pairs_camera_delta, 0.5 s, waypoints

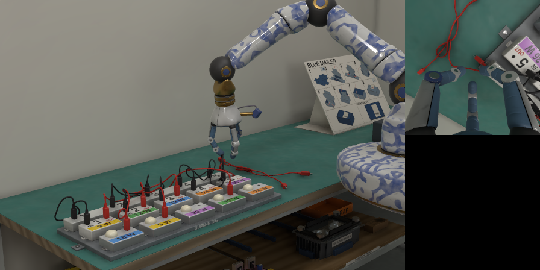R 79 48 1905, 9 93 34, -60 33 -73, 30, tips 0 -23 146, 20 11 146, -19 11 146. Base. Camera 599, -2 -97 -24

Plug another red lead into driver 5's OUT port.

position x=+4 y=+49 z=+0 rotation rx=+3.0 ry=-0.4 rz=-2.7 grip=+1 thumb thumb_x=+0 thumb_y=+0 thumb_z=+0 index index_x=+0 index_y=+0 index_z=+0 middle middle_x=+0 middle_y=+0 middle_z=+0 | base forward=+0 left=+0 turn_left=+0.0
